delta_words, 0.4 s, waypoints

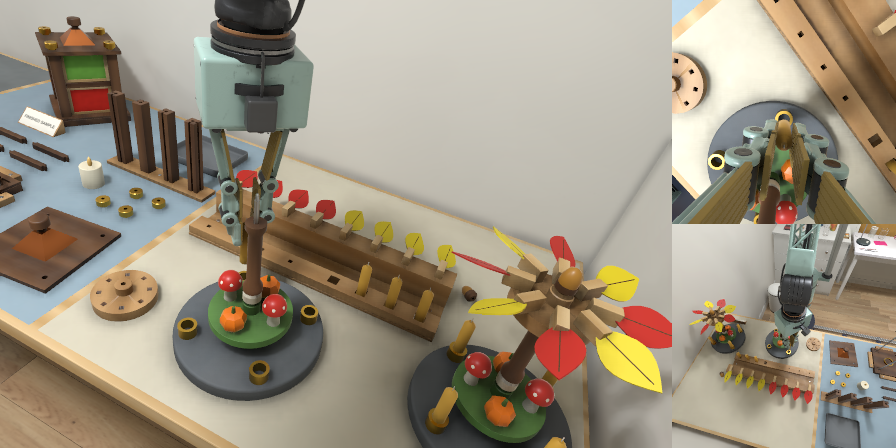R -71 376 499, 0 100 0, 94 0 34, 15. Camera 512, 9 58 81, 99 -15 0

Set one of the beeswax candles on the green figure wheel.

R left 1 down 33 tipaway 0 close 6
